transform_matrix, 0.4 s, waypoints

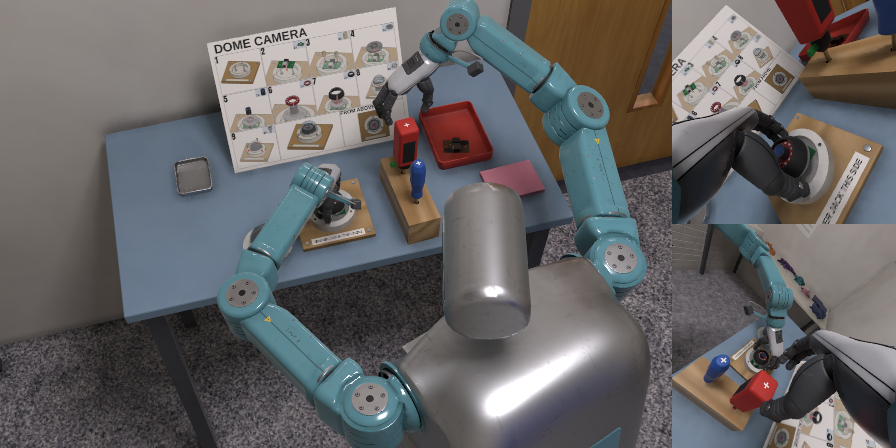R 594 -170 259, 0 0 -100, 25 97 0, 62, tips 15 8 124, 24 85 125, 6 85 125. L 627 -4 50, 2 -1 -100, -78 62 -2, 71, tips 15 -4 125, 24 -90 125, 6 -89 125. Base. Camera -343 524 1487, 51 -28 -81, -53 -85 -4
right matrix: -0.967 0.254 -0.003 0.594 0.254 0.967 -0.001 -0.170 0.003 -0.002 -1.000 0.259; gripper: 0.062; thumb: 0.015 0.008 0.124; index: 0.024 0.085 0.125; middle: 0.006 0.085 0.125
left matrix: -0.621 -0.783 0.016 0.627 -0.783 0.621 -0.012 -0.004 -0.001 -0.020 -1.000 0.050; gripper: 0.071; thumb: 0.015 -0.004 0.125; index: 0.024 -0.090 0.125; middle: 0.006 -0.089 0.125
base: 0.000 0.000 0.000

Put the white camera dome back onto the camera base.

left matrix: -0.621 -0.783 0.016 0.627 -0.784 0.621 -0.012 -0.003 -0.001 -0.020 -1.000 0.066; gripper: 0.089; thumb: 0.015 0.006 0.125; index: 0.024 -0.099 0.125; middle: 0.006 -0.099 0.125
